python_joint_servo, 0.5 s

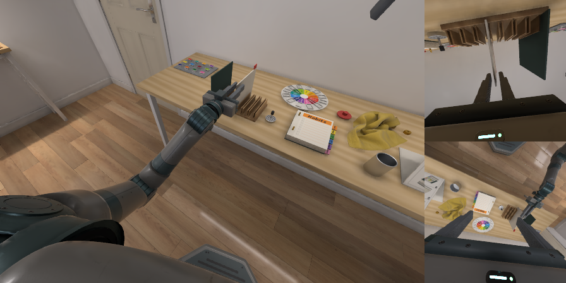R joints 123 41 -75 98 -68 104 -116, 555 -199 435, 27 18 -94, -3 98 18, 128. L joints 26 18 -25 119 -1 -48 27, 746 122 146, 96 -27 -1, 27 96 0, 22. Torso joints 588. Base. Head 19 49. Camera 128 25 510, 62 21 -76, 32 -95 0
right.servo_j([2.144, 0.721, -1.308, 1.704, -1.183, 1.817, -2.018])
right.gripper.move(0.128)
left.servo_j([0.461, 0.311, -0.439, 2.070, -0.022, -0.834, 0.471])
left.gripper.move(0.022)
torso.move(0.588)
base.move(0.000, 0.000, 0.000)
head.move(0.329, 0.854)

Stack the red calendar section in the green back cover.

left.servo_j([0.484, 0.312, -0.439, 2.085, -0.009, -0.869, 0.468])
left.gripper.move(0.000)
